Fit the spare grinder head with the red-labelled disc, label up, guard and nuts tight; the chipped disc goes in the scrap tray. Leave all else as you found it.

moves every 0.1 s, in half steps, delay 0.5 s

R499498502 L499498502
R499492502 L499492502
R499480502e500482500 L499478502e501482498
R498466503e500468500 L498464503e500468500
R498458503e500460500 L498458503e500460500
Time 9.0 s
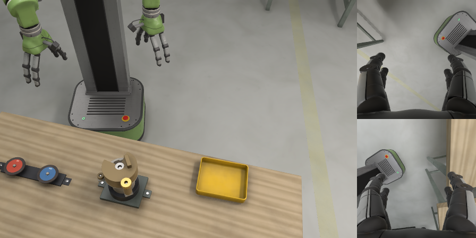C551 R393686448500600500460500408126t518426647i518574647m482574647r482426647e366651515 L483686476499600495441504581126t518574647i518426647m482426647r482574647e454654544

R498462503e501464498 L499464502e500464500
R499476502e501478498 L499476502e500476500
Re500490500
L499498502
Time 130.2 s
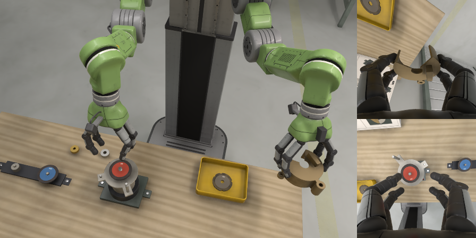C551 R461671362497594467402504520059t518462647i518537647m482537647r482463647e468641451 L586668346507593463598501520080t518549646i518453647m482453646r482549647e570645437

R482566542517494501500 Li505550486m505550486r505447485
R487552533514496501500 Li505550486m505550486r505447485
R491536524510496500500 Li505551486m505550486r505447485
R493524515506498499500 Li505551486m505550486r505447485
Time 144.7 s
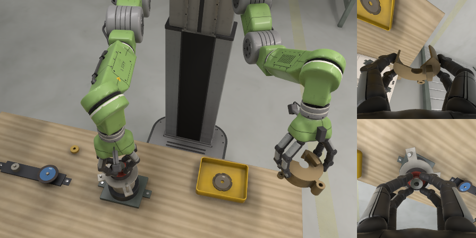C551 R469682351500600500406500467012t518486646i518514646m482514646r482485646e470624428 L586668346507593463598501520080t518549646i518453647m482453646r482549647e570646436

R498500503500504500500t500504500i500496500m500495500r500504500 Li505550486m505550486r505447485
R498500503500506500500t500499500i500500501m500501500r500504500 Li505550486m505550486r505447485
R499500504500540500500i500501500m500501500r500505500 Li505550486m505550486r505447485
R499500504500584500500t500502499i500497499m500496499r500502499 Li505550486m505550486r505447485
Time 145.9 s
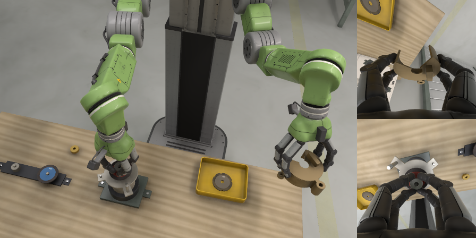C551 R469682351500600500420500560004t519490646i518509646m482508646r482493645e470630427 L586668346507593463598501520080t518549646i518453647m482453646r482549647e570646436

R498498503500616500500 Li505550486m506550486r505447485
R498498503500618500500 Li506550486m506550486r505447485
R498498503500618500500 Li506550486m506550486r505447485
R498498503500618500500 Li506550486m506550486r505447485
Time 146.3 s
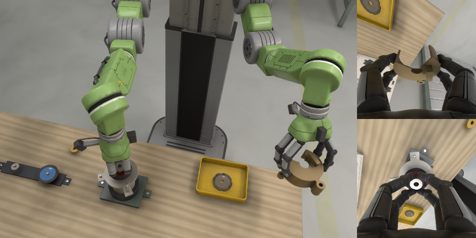C551 R469682351500600500496500600003t519490646i518509646m482507646r482493645e470634427 L586668346507593463598501520080t518549646i518453647m482453646r482549647e570646436

R498498503500616500500 Li506550486m506550486r505447485
R498498503500616500500 Li506550486m506550486r505447485
R498498503500618500500 Li506550486m506550486r505447485
R499498504500618500500e498508496 Li506550486m506550486r505447485
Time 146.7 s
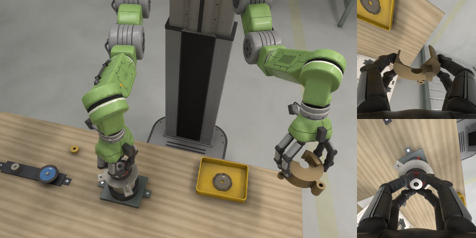C551 R469682351500600500575500567003t519490646i518509646m482507646r482493645e470639426 L586668346507593463598501520080t518549646i518453647m482453646r482549647e570646436

R498498506500618500500e501500498 Li506550486m506550486r505447485
R498498506500616500500e500498500 Li506550486m506550486r505447485
R499498504498616499500e501500498 Li506550486m506550486r505447485
R499498504498618499500 Li506550486m506550486r505447485
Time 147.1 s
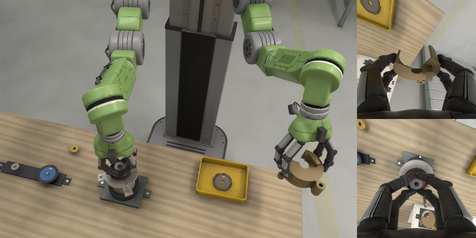C551 R469682350500600501599500485003t519490646i518509646m482507646r482493645e470643424 L586668346507593463598501520080t518549646i518453647m482453646r482549647e570646436

R499498504500618500500e498500499 Li506550486m506550486r505447485e500502497
R499498504500618500500 Li506550486m506550486r505447485
R499498504500618500500 Li506550486m506550486r505447485
R499498504500616500500 Li506550486m506550486r505447485
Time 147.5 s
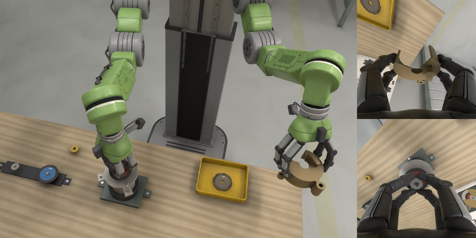C551 R469682350500600500552500414003t519490646i518509646m482507646r482493645e470643424 L586668346507593463598501520080t518549646i518453647m482453646r482549647e570646436

R499498504500582500500 Li506550486m506550486r505447485
R500498503500534500500 Li506550486m506550486r505447485
Lt498468495i506550486m506550486r505447485
Rt500503499i500495498m500496499r500503499 Li506550486m506550486r505447485
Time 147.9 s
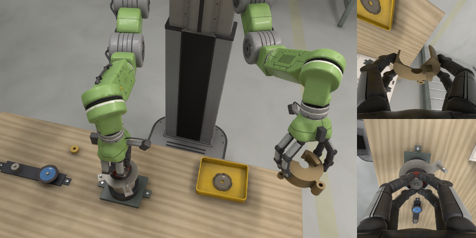C551 R468682351500600500456500410003t519491646i518509646m482507646r482493645e469644424 L586668346507593463598501520080t518549646i518453647m482453646r482549647e570646436

Rt500502499i500496498m500497499r500501499 Li506550486m506550486r505447485
Li506550486m506550486r505447485
Li506550486m506551486r505447485
R502498504 Li505550486m505551486r505447485
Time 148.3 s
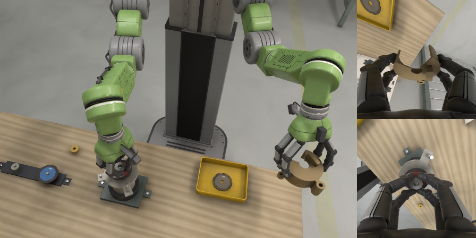C551 R468682351500600500435500424003t519491646i518509646m482507645r482493645e469646423 L586668346507593463598501520080t518549646i518453647m482453646r482549647e570646436

Li505550486m505550486r505447485
Li505550486m505550486r505447485
Rt499503499i500495498m500496498r500503499 Li505550486m505550486r505447485
Rt499504499i500494498m500495498r500504499 Li505550486m505551486r505447485
Rr500503499 Li505550486m505551486r505447485
Rt500501499i500498499m500499499r500500499 Li505550486m505550486r505447485
R500498503500496500500t500497500i500502500m500504500r500495501 Li505550486m505550486r505447485
Rt500495501i500505501m500506501r500493502 Li505550486m505550486r505447485
R502498504500482500500t499495501i500505500m500507501r500493502 Li505550486m505551486r505447485
R500498503500438500500m500506501r500495501 Li505550486m505551486r505447485
R499498502500400500500t500499500m500504501r500498500 Li505550486m505550486r505447485
R498498503498386499500i500500501 Lt499468495i505550486m505550486r505447485
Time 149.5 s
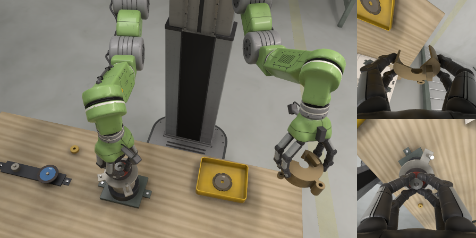C551 R469682351500600500435500424004t519490646i518510646m482508646r482492645e470646423 L586668346507593463598501520080t518549646i518453647m482452646r482549647e570646436

R498498503498384499500i500499500m500499500r500501500 Li505550486m505550486r505447485
R498498503500382500500i500499500 Li505550486m505551486r505447485
R500498503500382500500 Li505550486m505550486r505447485
R500500503500384500500 Li505550486m505550486r505447485
